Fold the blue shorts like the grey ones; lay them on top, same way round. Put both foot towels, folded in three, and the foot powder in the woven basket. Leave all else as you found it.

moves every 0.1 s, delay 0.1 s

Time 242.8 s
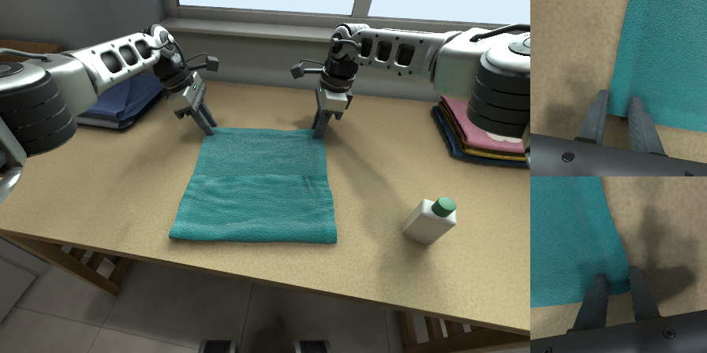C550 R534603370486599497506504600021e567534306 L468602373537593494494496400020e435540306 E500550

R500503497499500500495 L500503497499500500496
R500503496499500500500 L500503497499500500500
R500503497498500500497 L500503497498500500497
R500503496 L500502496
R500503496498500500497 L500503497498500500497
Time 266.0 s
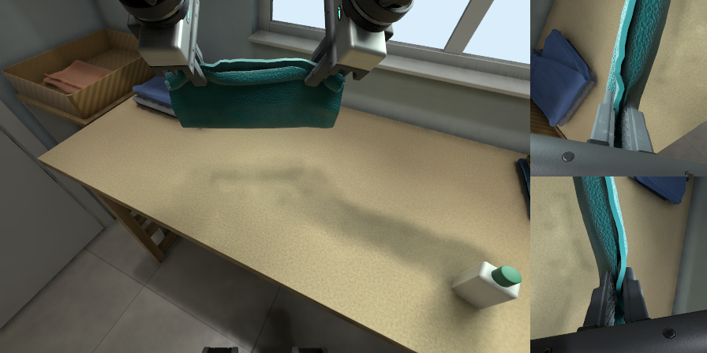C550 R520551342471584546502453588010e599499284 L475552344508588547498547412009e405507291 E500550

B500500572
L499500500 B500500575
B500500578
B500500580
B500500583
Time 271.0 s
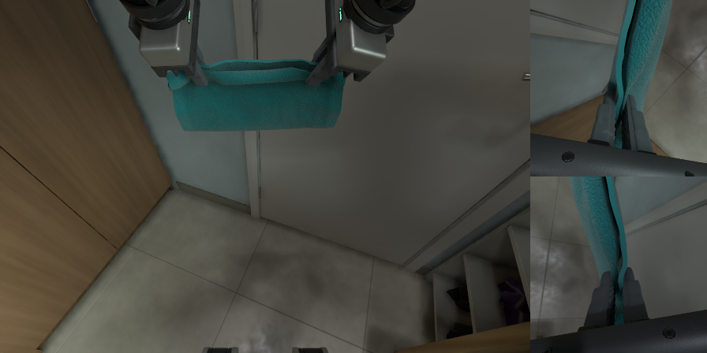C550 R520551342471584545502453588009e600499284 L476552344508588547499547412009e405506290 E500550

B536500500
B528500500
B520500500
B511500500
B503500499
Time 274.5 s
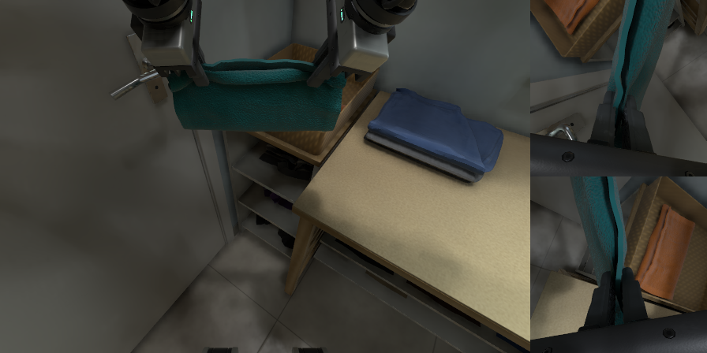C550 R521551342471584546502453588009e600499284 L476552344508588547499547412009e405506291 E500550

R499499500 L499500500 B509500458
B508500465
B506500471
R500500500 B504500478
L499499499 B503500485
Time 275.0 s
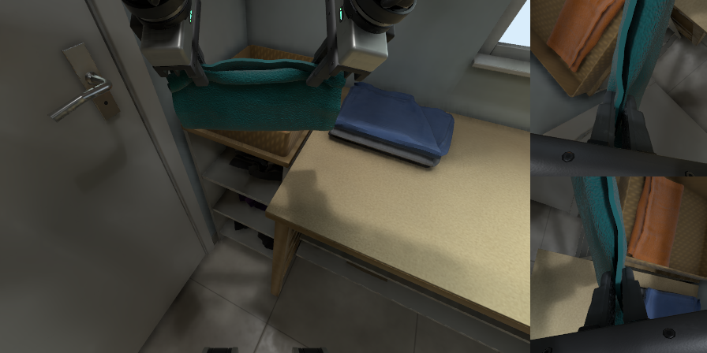C550 R520551342472584546502453588009e600499284 L476552344508588547499547412009e405506291 E500550

R499500500 B502500493
L499500500
hold
hold
hold
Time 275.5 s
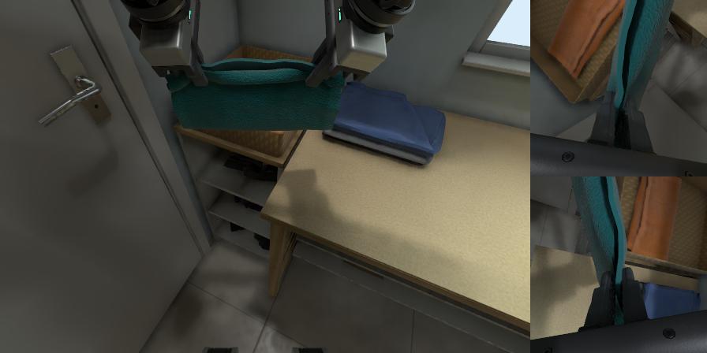C550 R520551342472584546502453588009e600499284 L476552344508588547499547412009e405506291 E500550

hold
hold
hold
E501499
E513491
E534477
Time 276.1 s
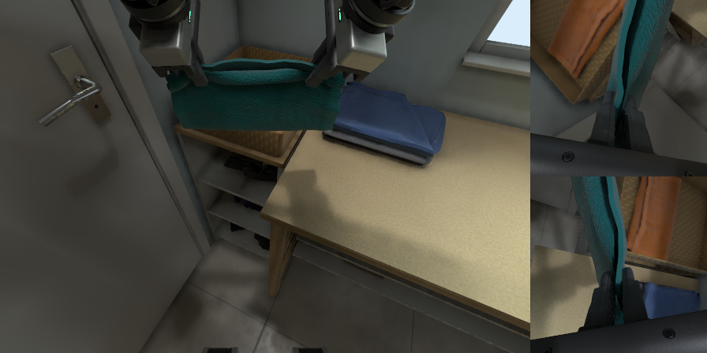C550 R521551342472584546502453588009e600499284 L476552344508588547499547412009e405506291 E500550

E549467
E546469
R500500500
hold
hold
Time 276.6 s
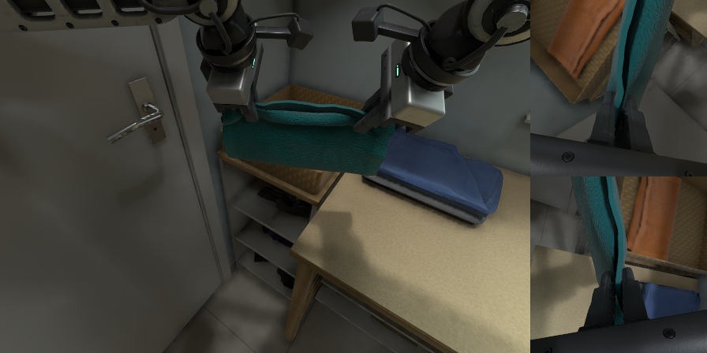C543 R542554335481584550519453586009e608502262 L499555346517588544481547414009e419509307 E511542

hold
hold
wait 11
B505500495
B518500482
B534499467
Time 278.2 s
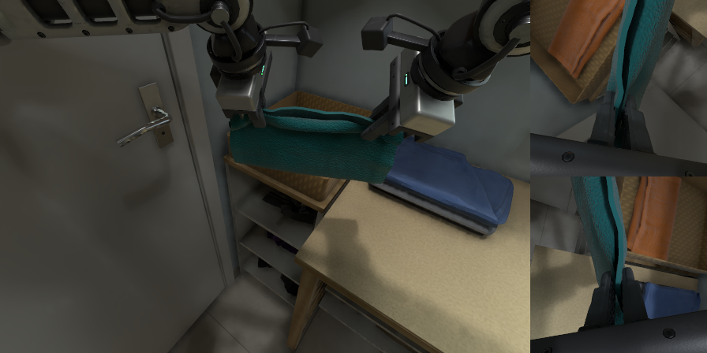C542 R543554335482584551520452586009e609502262 L500554346518588545481547414009e420509309 E512542

R502502503 L502502503 B545498456
B548498454
B541499460
B526499475
hold
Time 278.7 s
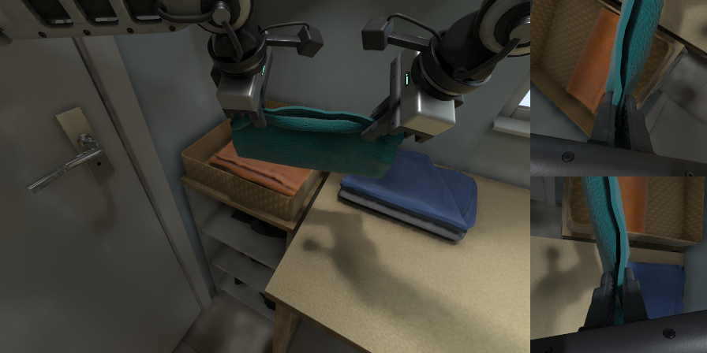C542 R543554334481584550520453586009e609502261 L500555345517588544481547414009e420509309 E512542

hold
hold
L499500500
hold
hold
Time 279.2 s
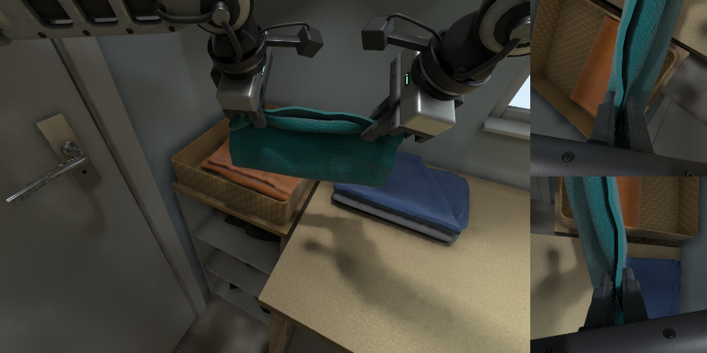C542 R543554334482584551520453586009e609502261 L500555345517588544481547414009e419509308 E512542

hold
hold
hold
hold
hold
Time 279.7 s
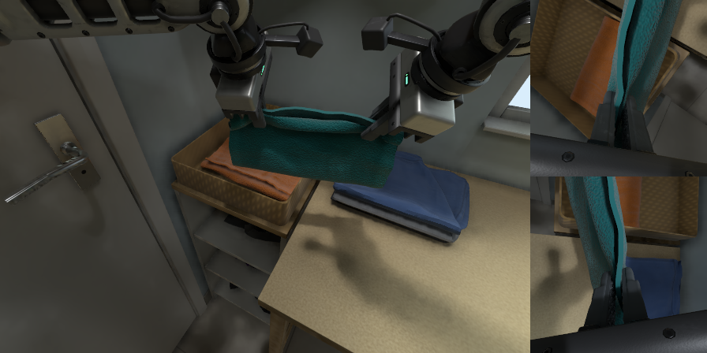C542 R543554334482584551520453586009e609502261 L500555345517588544481547414009e420509308 E512542

hold
hold
hold
hold
hold
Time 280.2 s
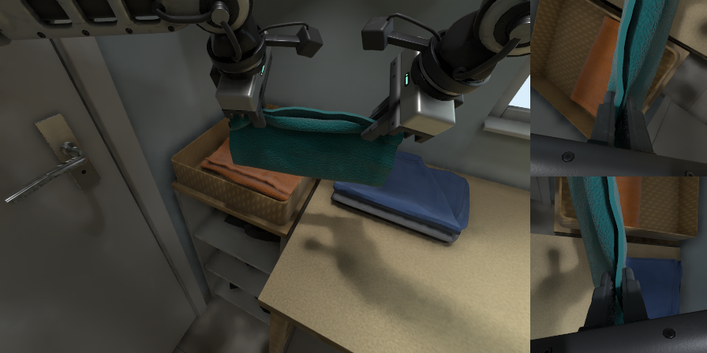C542 R543554334482584551520453586009e609502261 L500555345517588544481547414009e420509308 E512542

hold
hold
hold
hold
hold
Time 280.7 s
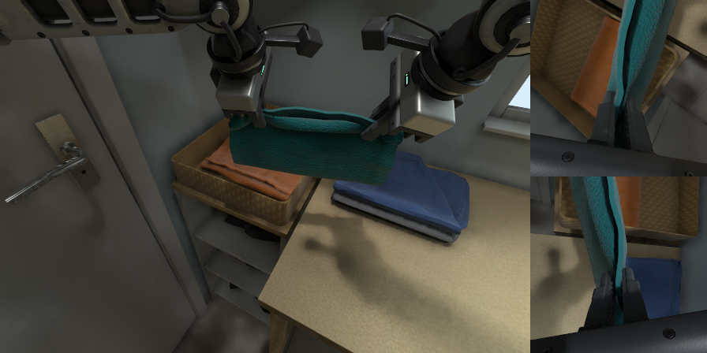C542 R543554334482584551520453586009e609502261 L500555345517588544481547414009e420509308 E512542

hold
hold
hold
hold
hold
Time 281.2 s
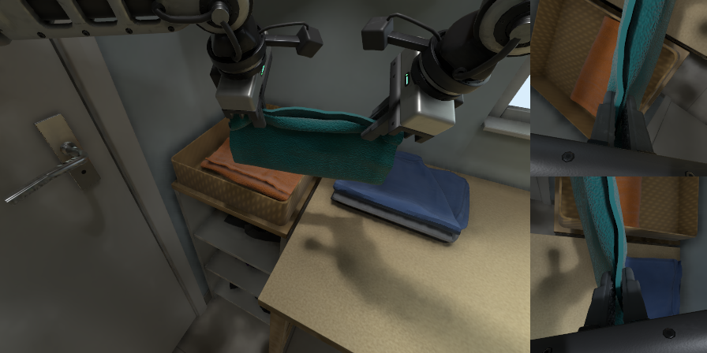C542 R543554334482584551520453586009e609502261 L500555345517588544481547414009e420509308 E512542

hold
hold
hold
hold
hold
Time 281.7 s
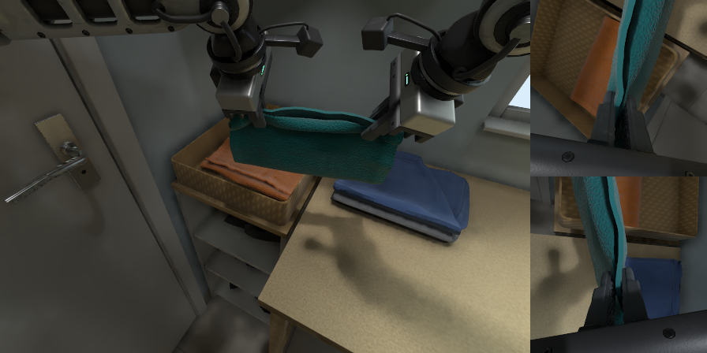C542 R543554334482584551520453586009e609502261 L500555345517588544481547414009e420509308 E512542

R503500507500502500500 L504500509501502500500
R507500515501503500500 L508500518501503500500
R510501522501504500500 L511500526501504500500
R512500526502504500500 L513500530502504500500
R512500529502505500500 L515500534502505500500
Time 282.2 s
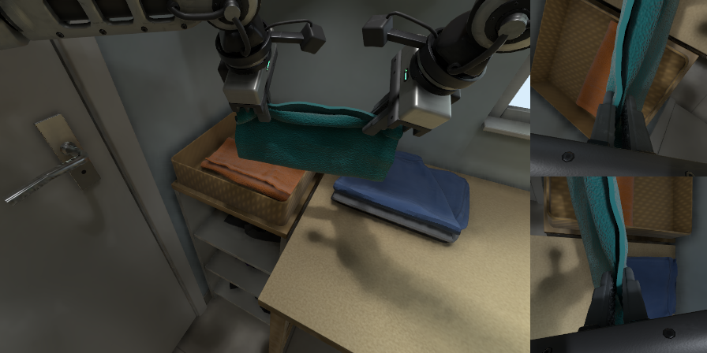C542 R546554341484584552523452585009e607503264 L504555354519588544478548415009e424511310 E512542

R513500530502505500500 L515500536502505500500
R512500530502505500500 L515500536503505500500
R511500529502505499500 L514500535503505499500
R509500526503505499500e489500510 L511500532503505499500
R507500523503505499500 L508500529503505499500
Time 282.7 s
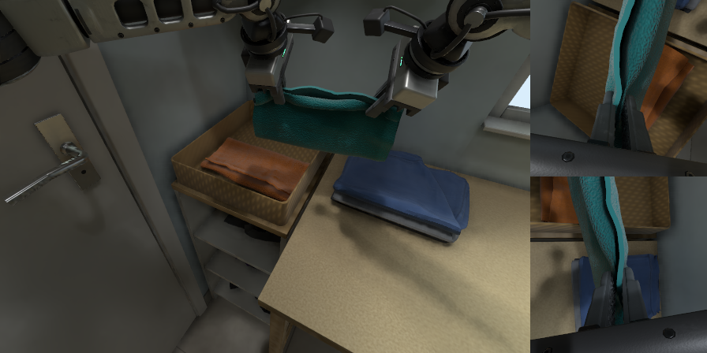C542 R553554357489582555529449581009e602505270 L511555372524586545471551419009e436515314 E512542

R502500521504504499500 L504500527504505499500
R497502520505504498500 L500501527505505498500
R492502522506504497500 L494502528505505498500
R487502524506504497500 L489502530506505498500
R483503525506505497500 L485503531507504497500
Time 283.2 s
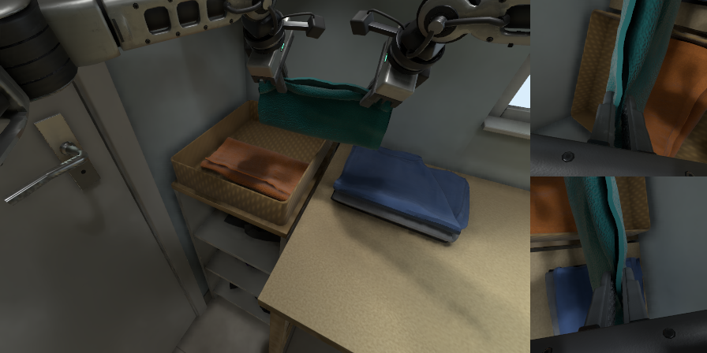C542 R552555369496578562533442575009e594506277 L511555388530582549466557425009e439519316 E512542

R480504525507505497500 L482504531507504497500
R478505525507504497500 L480505529507504497500
R477504523506503498500 L479504528507503497500
R477504520505503498500 L479504524505502498500
R478504518505502499500 L479504520504501498500
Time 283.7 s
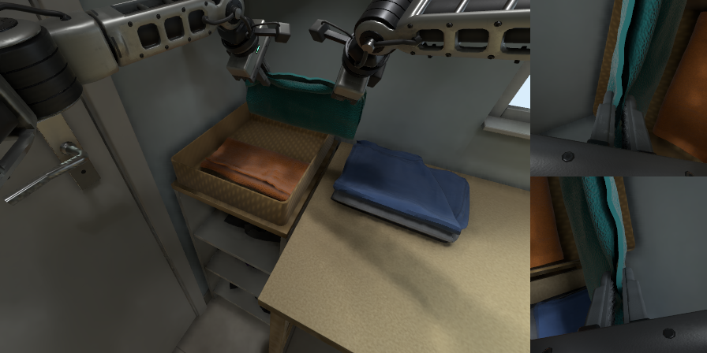C542 R540557382504572570535433566009e578509286 L502558403538574556465567435009e437525316 E512542

R478504515504501499500 L478504516504501498500
R478505514503501499500 L477505514504500498500
R477505513503501499500 L477505513
R478505512502500499500 L478505513502500499500
R482504511502500499500 L482504511
